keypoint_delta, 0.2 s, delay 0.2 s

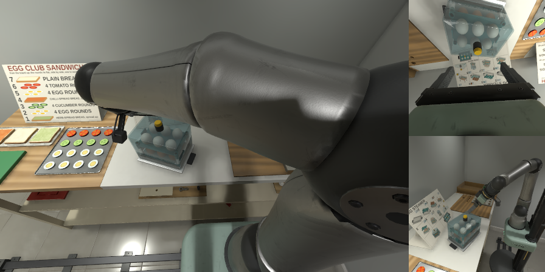R -177 334 382, 2 81 59, -100 0 4, 110. Base. Head -2 49. Camera 627, 0 76 65, 100 0 0

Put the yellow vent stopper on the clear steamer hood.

R500485478502499499502500500 E499500
